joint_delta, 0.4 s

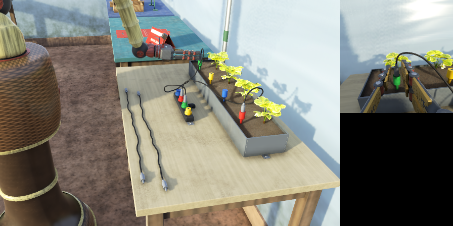R joints -5 61 23 76 -146 69 -11, 879 -72 155, 89 -45 -9, -45 -89 0, 26. Torso joints 361. Base. Camera -36 -1260 670, 47 73 -50, 84 -54 2

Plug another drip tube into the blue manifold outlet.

R451389536623617473543504 B500500500
